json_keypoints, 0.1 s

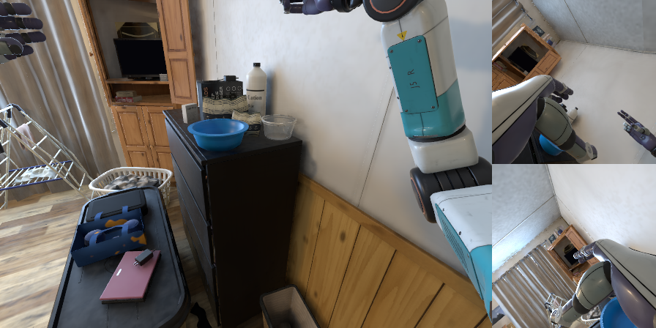R 547 -292 405, 64 76 -1, 74 -62 27, 93, tips 15 -10 122, 24 103 119, 6 105 123, -9 32 82, -19 34 75. L 534 66 311, -2 -100 4, -93 1 -37, 93, tips 15 10 122, 21 -103 119, 4 -105 123, -13 -106 119, -28 -101 98. Camera 139 -42 276, 79 -41 -45, -46 -89 0
{"right": {"points": [469.8, -383.3, 406.1, 505.3, -256.5, 389.8, 588.9, -326.6, 420.0], "thumb": [15.0, -9.9, 122.0], "index": [24.0, 103.2, 119.1], "middle": [6.0, 105.1, 122.9], "ring": [-8.8, 32.1, 82.2], "little": [-19.4, 33.8, 75.3]}, "left": {"points": [536.4, 185.8, 306.1, 481.2, 66.3, 289.6, 586.0, 65.5, 332.0], "thumb": [15.0, 9.7, 122.0], "index": [21.3, -103.4, 119.1], "middle": [4.0, -104.9, 122.9], "ring": [-12.6, -105.6, 119.4], "little": [-28.4, -101.5, 98.4]}}

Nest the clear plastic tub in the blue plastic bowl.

{"right": {"points": [471.5, -383.7, 404.8, 508.0, -257.2, 389.0, 591.2, -328.1, 417.7], "thumb": [14.9, -7.8, 122.0], "index": [24.1, 101.8, 119.6], "middle": [6.1, 103.1, 122.9], "ring": [-8.8, 31.4, 77.5], "little": [-18.0, 32.8, 71.9]}}
